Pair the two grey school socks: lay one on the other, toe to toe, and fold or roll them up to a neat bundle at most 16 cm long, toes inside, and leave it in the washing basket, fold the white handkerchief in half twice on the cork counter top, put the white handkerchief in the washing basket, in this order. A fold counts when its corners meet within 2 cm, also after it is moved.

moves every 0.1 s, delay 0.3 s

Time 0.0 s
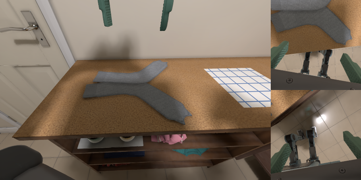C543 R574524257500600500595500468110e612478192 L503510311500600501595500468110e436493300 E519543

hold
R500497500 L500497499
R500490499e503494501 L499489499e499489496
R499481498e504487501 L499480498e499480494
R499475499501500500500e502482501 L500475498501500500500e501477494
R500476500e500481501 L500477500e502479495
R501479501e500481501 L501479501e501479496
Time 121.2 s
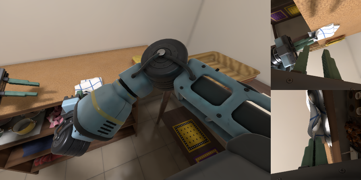C545 R442578325466512593504599489002e521532303 L417565320581548534491453588028e372540224 E481545

L513504505
L504503501500500500500
hold
L500500500
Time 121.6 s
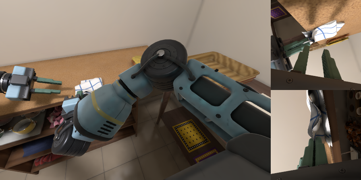C545 R442579325466512593504599489002e521533303 L429569325581548534491453588028e374540230 E481545

R500500500499500500500
R500498500497501502500
R501495500495501505500
R502493501493501508500
R502491502492502509500
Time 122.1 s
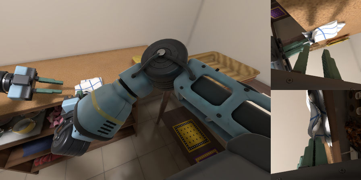C545 R442578325466513593503599488002e522532303 L429569326581548534491452588028e375540230 E481545

R503490502491503509500
R504491501491503509500
R504491501491503510500
R504491502491503510500
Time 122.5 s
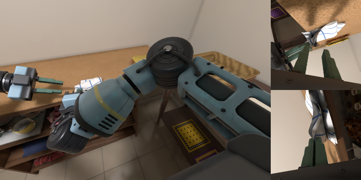C545 R443575326467519592491597477002e525532306 L429569326581548534491452588028e374540230 E481545

R504493502493502508500
R503495501495501505500
R501497501497501502500
hold
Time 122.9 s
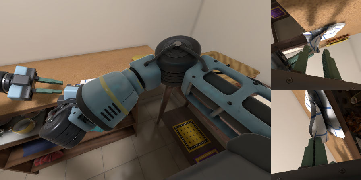C545 R445571326468527591477590464002e530532308 L429569326581548534491452588028e374540230 E481545

hold
hold
L504500503
L508501506
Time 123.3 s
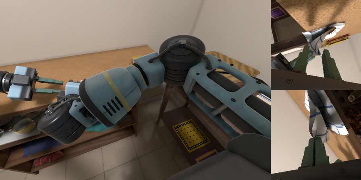C545 R445570327468530590474588461002e531532309 L429569326581548534491452588028e374540230 E481545

L512502509501501501500
L514503510
L515505510
L515507509501500500500
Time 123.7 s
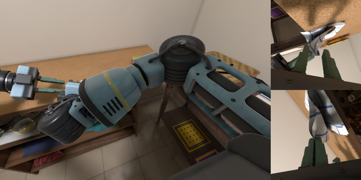C545 R445570327468530590474588461002e531532309 L431569327581548534492452588028e376541233 E481545

L516508507
L515508507501500500500
L512507505
L508505504
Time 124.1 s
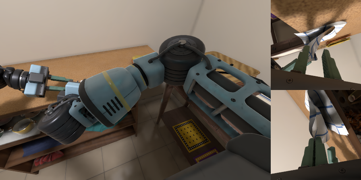C545 R445570327468530590474588461002e531532309 L438572331581548534493451587028e378542238 E481545

hold
L501501500
L500500500
hold
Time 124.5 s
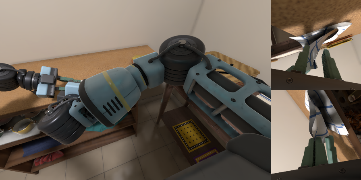C545 R445570327468530590474588461002e531532309 L443574334581547534493451587028e380543240 E481545

L500500500501501501488
R499501500501499499500 L499500502503503503500
R499502500502499498500 L498500504506504505500
R498503500504499497500 L498500506509506508500
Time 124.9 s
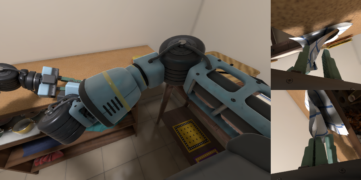C545 R445570327468530590474588461002e531532309 L443575334581548534494450586019e380543240 E481545

R497504499505498496500 L497500507512509510500e506494509
R497505499505498495500 L497500508513510510500
R497504500505498494500 L497501509513510509500
R497505500505498494500 L497502509513510508500
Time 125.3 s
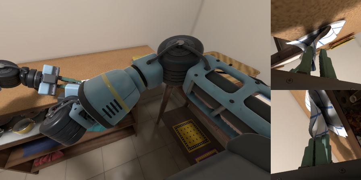C545 R445571327467526591479592466002e529532308 L442575336579552533508439579016e382542243 E481545

R498505500505499495500 L497501508513510508500
R499505500505499495500 L497500507513509507500
R499504500504499495500 L498500507511508505500
R499502500502499497500 L498501504506505502500
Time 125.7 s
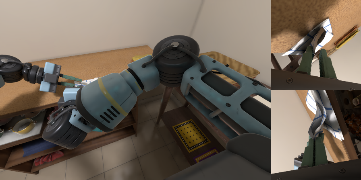C545 R443573327467522592487595473002e527532306 L440575340577556531528427563016e385543246 E481545

hold
hold
R500500500
R500501500501500500500 L500499501501500501500
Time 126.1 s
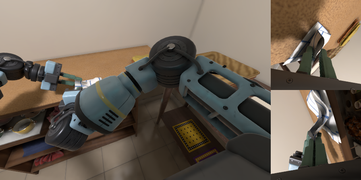C545 R443574327467519592492597477002e526532306 L439576342577556531535423552016e386544248 E481545

R499502500503500498500 L499500503505503502500
R499504500504499496500 L499501505510507502500
R499505501504499495500 L498502507512508503500
R499504501505499495500 L498501507512508503500
R499504501505499495500 L498501506511507502500
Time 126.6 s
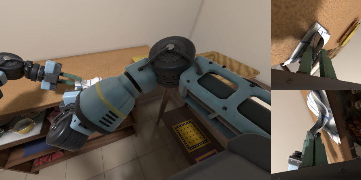C545 R443575327467517593494598479002e524532305 L439575342577556532539420547016e387545249 E481545

R500504500504499496500 L499501505510506501500
R500503500503499497500 L499501504508504500500
R500502500502500498500 L499501503506503500500
R500501501
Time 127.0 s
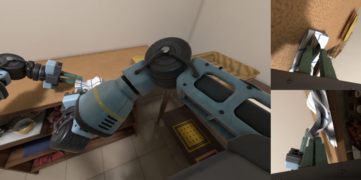C545 R442577327466513593501599486002e523532304 L438576345578553533546415527016e389548250 E481545

R500501500500500499500
hold
hold
L500500500500500500484
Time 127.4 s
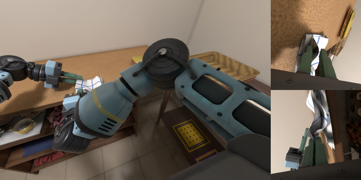C545 R442578327467512593504599489002e522532304 L438576346580551533547414519016e389550251 E481545

hold
hold
hold
hold
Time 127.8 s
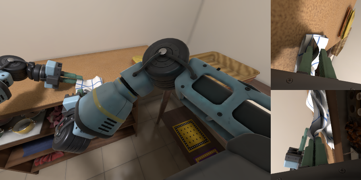C545 R442578327466512593504599489002e522532304 L438576346580551533547414519002e389550251 E481545

hold
R500500501 L502500502
R501501502 L504501503500501500500
R502501503 L505502504500501501500
R502502503 L504502504500501501500
L504501504500501501500
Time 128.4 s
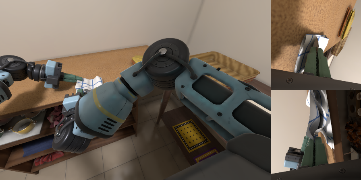C545 R443578327466512593504599489002e522532304 L439576347580551533547414519002e390550252 E481545

R501501502 L504501503
L502501502
hold
hold
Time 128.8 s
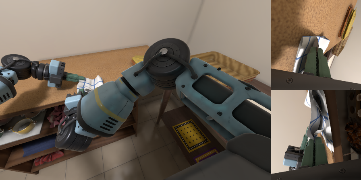C545 R443579328466512593504599489002e523532304 L441577348580552532548414519002e392549254 E481545

hold
hold
L500500500499500500511
hold
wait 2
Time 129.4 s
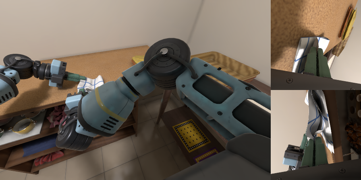C545 R443579329466512593504599489002e523533304 L441577349580552532548414519003e392550254 E481545

hold
L497500503
L492500506
L489499509
L486499510
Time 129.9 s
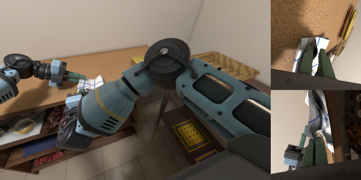C545 R443579329466512593504599489002e523533304 L441577349580552531548415519013e393549255 E481545

L484498509
L482496507
L478492500494496498500
L473488492485491495500
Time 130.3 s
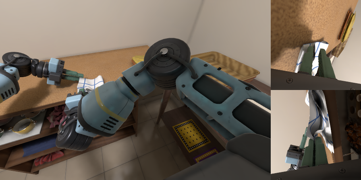C545 R443579329466512593504599489002e523532304 L435577352580552531548415520013e398549259 E481545

L473487487480489493500
L476488485479489492500
L479491484479488492500e486491489
L482492483479489491500
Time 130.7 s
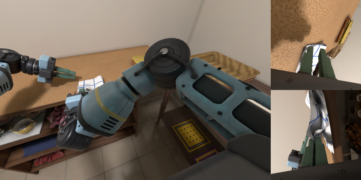C545 R443579329466512593504599489002e523532304 L427574352580552531543416532013e398546259 E481545

L483492482479489491500
L484493482479490492500
L486493484482491493500
L490495488487494495500
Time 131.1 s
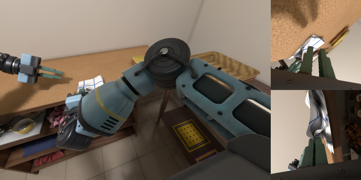C545 R443578329466512593504599489002e523532304 L416569344582551527522429567013e391543254 E481545

L494498494493497497500
hold
L500500500
hold
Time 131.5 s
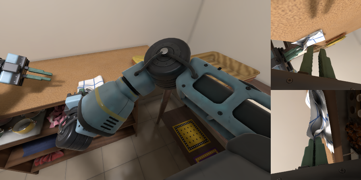C545 R443578329466512593504599489002e523532304 L411566338583550525508445583013e388542251 E481545

R500500500500500500511
hold
hold
hold
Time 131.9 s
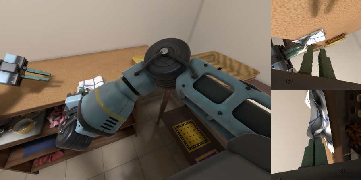C545 R443578329466512593504599489004e523532304 L411566338583549525507446584013e388542250 E481545

R500500499
R502500494
R504500488
R505501484
R506503483
